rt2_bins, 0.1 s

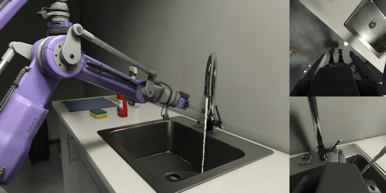R 578 -612 1029, 32 -87 -37, -94 -34 0, 5. L 408 -70 1237, 0 0 -100, 0 -100 0, 80. Camera -303 -576 1263, 95 24 -20, 25 -97 0

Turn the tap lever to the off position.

0 128 128 128 128 128 128 231 128 128 128 128 128 128 0
